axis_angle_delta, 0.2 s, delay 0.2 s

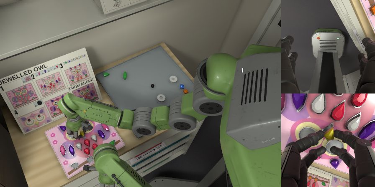R 578 -222 48, -1 -1 -100, 38 92 -1, 15, tips 18 -14 147, 18 17 147, -18 12 146, -18 -13 145. L 389 6 135, 0 0 -100, 0 -100 0, 126, tips 18 74 147, 18 -74 147, -18 -74 147, -18 74 147. Base. Camera 291 284 1224, 2 -54 -84, -99 -11 5

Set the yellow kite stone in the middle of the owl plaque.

right position: 0.1 -0.1 -0.5; rotation: 0.65 -0.74 -0.19 0.5; gripper: 0.1; thumb: 0.0 0.5 -0.2; index: 0.0 -0.7 -0.2; middle: 0.0 0.0 0.0; ring: 0.0 -0.1 0.0
left position: 0.0 0.0 0.0
base: 0.0 0.0 0.0
